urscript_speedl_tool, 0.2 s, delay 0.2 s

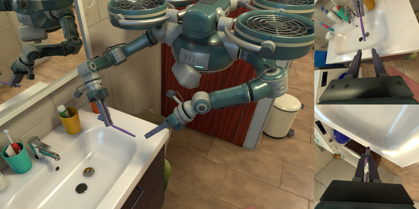R -197 621 653, 35 76 -54, 33 44 83, 10. L -29 615 588, -74 67 4, 43 42 80, 31. Camera 778, -1 63 78, 100 1 0

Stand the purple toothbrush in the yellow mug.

speedl(in_tool([0.116, -0.028, -0.181, -0.24, 0.69, -0.50]), a=5) # right
rq_move(234) # right
speedl(in_tool([-0.020, 0.009, -0.037, 0.01, -0.02, -0.02]), a=5) # left
rq_move(1) # left
